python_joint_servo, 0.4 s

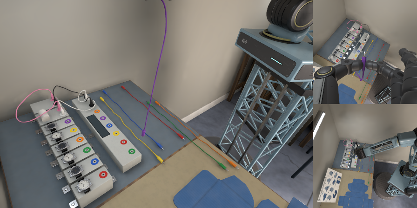R joints 0 17 37 109 127 -64 4, 666 178 554, 41 -43 -81, -56 -82 15, 4, tips 0 -16 159, 30 94 177, 0 11 161, -30 94 177. Torso joints 694. Base. Camera 756 662 612, -22 -76 -61, -97 21 9
arm.servo_j([0.009, 0.294, 0.653, 1.894, 2.217, -1.117, 0.073])
arm.gripper.move(0.004)
arm.move_thumb(0.000, -0.016, 0.159)
arm.move_index(0.030, 0.094, 0.177)
arm.move_middle(0.000, 0.011, 0.161)
arm.move_ring(-0.030, 0.094, 0.177)
torso.move(0.694)
base.move(0.000, 0.000, 0.000)

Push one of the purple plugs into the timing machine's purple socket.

arm.servo_j([0.065, 0.209, 0.647, 1.993, 2.249, -1.051, 0.042])
arm.gripper.move(0.001)
arm.move_thumb(0.000, -0.005, 0.152)
arm.move_index(0.030, 0.091, 0.177)
arm.move_middle(0.000, -0.005, 0.151)
arm.move_ring(-0.030, 0.092, 0.178)
